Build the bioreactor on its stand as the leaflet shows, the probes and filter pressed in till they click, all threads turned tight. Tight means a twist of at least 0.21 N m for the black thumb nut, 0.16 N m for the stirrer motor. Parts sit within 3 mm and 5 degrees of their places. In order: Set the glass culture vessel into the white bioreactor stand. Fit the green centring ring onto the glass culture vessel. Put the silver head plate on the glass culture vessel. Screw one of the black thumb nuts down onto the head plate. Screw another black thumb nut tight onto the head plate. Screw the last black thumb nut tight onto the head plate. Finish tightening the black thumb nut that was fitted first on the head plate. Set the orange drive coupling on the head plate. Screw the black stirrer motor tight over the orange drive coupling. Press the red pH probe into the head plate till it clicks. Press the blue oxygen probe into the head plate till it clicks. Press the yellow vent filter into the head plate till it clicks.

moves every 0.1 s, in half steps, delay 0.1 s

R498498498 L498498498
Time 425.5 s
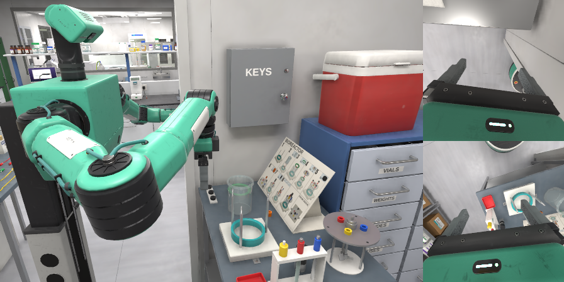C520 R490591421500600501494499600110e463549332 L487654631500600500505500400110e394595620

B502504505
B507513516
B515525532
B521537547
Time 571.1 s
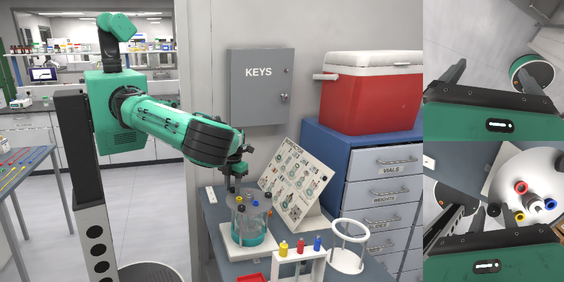C520 R516635475500600501580500440035e494551388 L430654710500600500543500410110e348594665

R499500497500394500500
R498500499500392500500e504494505 Le503504499
R498498499500392500500
R498498499500394500500
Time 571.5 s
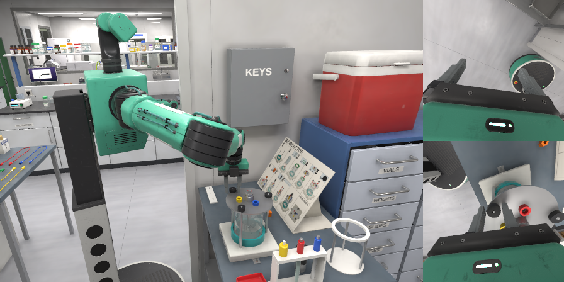C520 R516635475500600501599500513035e494551388 L430654710500600500543501410110e348594664

R498498499500394500500
R499498497500392500500
R499500497500392500500e507494504
R499500497500394500500
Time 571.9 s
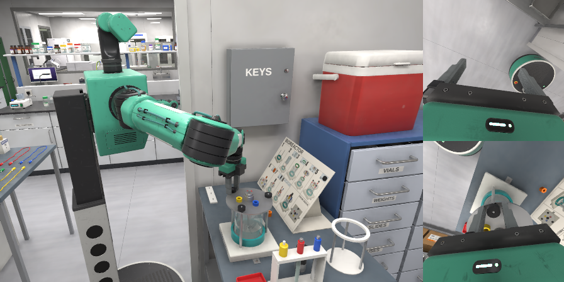C520 R516635475500600501553499585035e494551388 L430654710500600500543500410110e348594664

R498498499498394499500
R496500498498394499500
R498498499500400500500
R498498499500436500500
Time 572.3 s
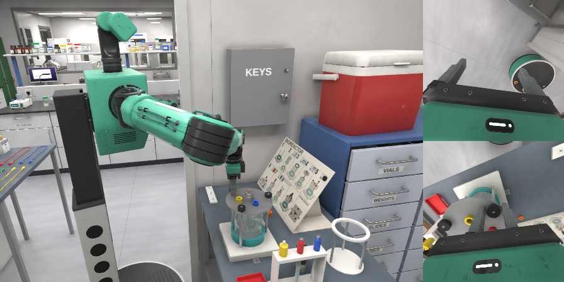C520 R516635475501600501480499598035e494550388 L430654710500600500543500410110e348594664

R499498497500476500500
hold
hold
R496500498500546500481e506494506 Le502502501
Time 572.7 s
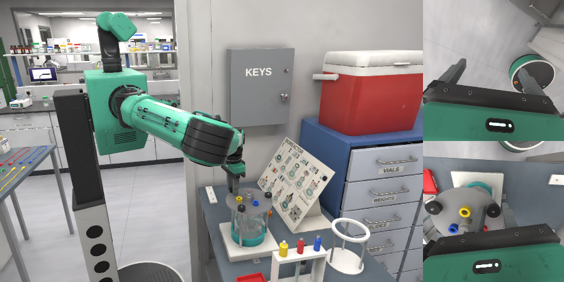C520 R516635475500600501461499592035e494550388 L430654710500600500543500410110e348594664

R496500498500592500500
R498498499500614500500
R498498499500616500500
R499498497501614498500
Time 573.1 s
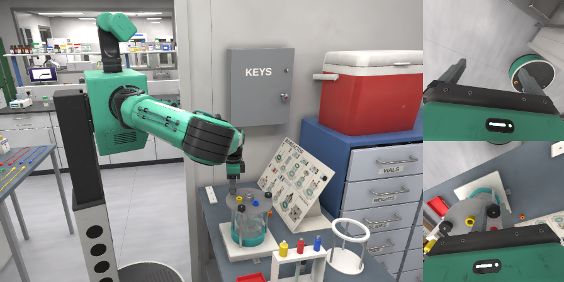C520 R516635475500600500523500597027e494550389 L430654710500600500543500410110e348594664

R499498497501614498500e503500499
R499498497500616500500
R499498497502616501500
R497498496503616499500
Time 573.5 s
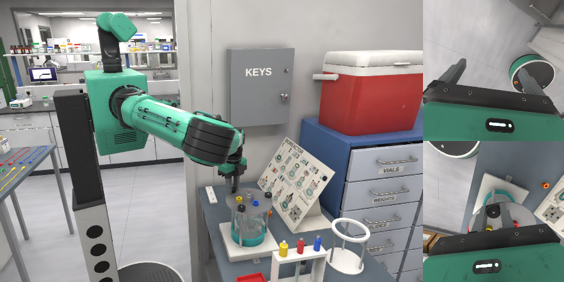C520 R516635475500600500582500558027e494551389 L430654710500600500543500410110e348594664

R497498496501614498500e502498501
R497498496500614500500
R497498496500614500500
R496498495500616500500
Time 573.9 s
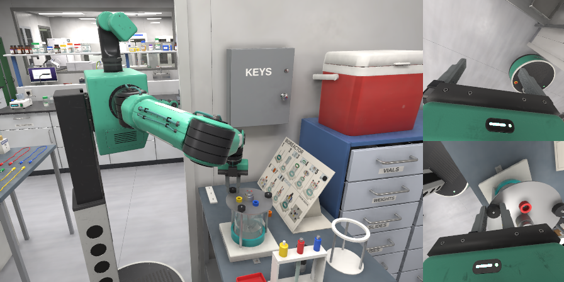C520 R516635475500600501595500469027e494551388 L430654710500600500543500410110e348594664

R496498495500616500500
R496498495500616500500e504498502 Le504502502
R495498497500614500500
R495498497500614500500
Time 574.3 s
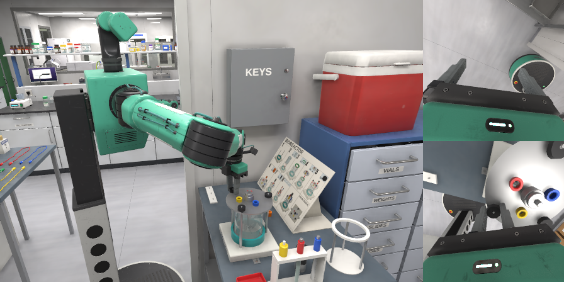C520 R517635475500600501541501409027e494551388 L430654710500600500543500410110e348594665

R495498497500616500500
R495498497500616500500
R494496499500616500500e502498501 Le504502502
R494496499503614499500
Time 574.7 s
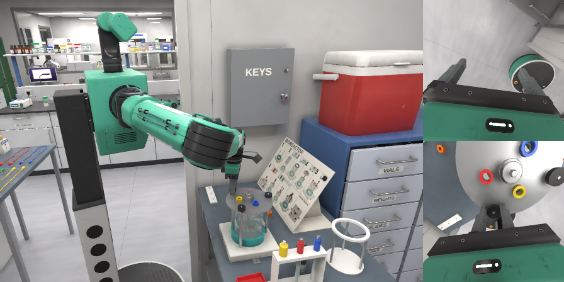C520 R517635475500600500469500405027e494552388 L430654710500600500543501410110e348594665

R494496499503614499500
R496496500500614500500
R496496500500608500500e507496504
R496496500502576501500
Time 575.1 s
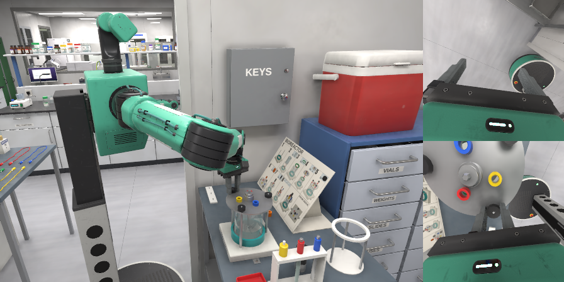C520 R516635474500600500406500467027e494552388 L430654710500600501543501410110e348593665

R496496500502532501510
R496496500500470500508
R497496501500420500500
R498500499500396500500
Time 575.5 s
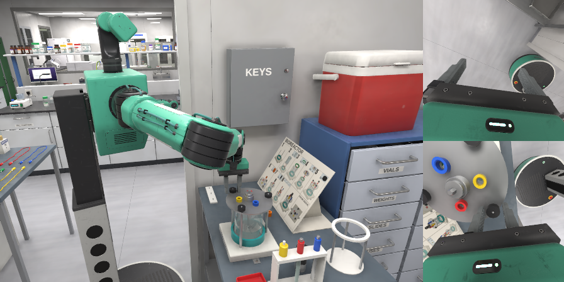C520 R516635475500600500402500481034e494552388 L430654710500600500543500410110e348593665

R499500497500394500500
R499500497500394500500
R498498499500392500500e507494504
R498498499500392500500
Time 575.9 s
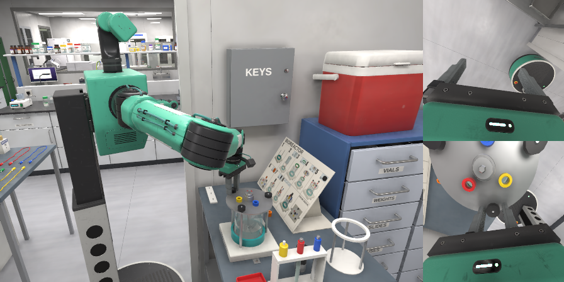C520 R516635475500600501450501414035e494552388 L430654710500600500543500410110e348593665

R498498499500394500500
R498500499500394500500
R499500497500392500500
R499498497500392500500e505496503
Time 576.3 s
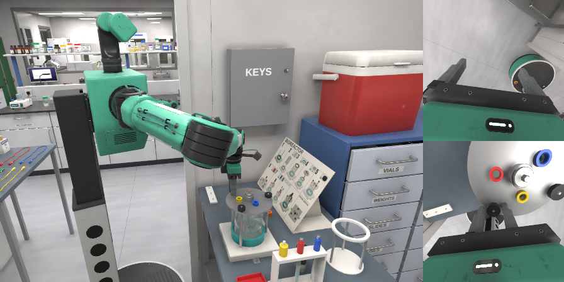C520 R516635475500600501525501403035e494552388 L430654710500600500543500410110e348593665

R499498497500394500500
R498498499500394500500
R498500499500394500500
R498500499500394500500
